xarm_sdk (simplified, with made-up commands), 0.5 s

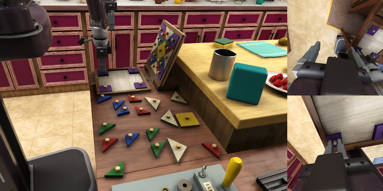R 354 92 42, 0 0 -100, -22 -98 0, 18. L 450 283 196, 1 0 -100, 0 -100 0, 94. Base. Camera 132 -820 502, 37 74 -55, 91 -42 5
right.set_servo_cartesian([353.6, 92.1, 42.1, 179.8, -0.1, -12.6])
right.set_gripper_position(160)
left.set_servo_cartesian([450.0, 283.5, 195.9, 179.8, -0.6, 0.0])
left.set_gripper_position(850)
base.move(0.0, 0.0, 0.0)

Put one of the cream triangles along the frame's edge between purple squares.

right.set_servo_cartesian([366.0, 22.5, 64.9, 179.9, -0.1, -17.5])
left.set_servo_cartesian([449.6, 283.4, 196.1, 179.8, -0.6, 0.0])
base.move(-0.2, 0.0, 0.0)
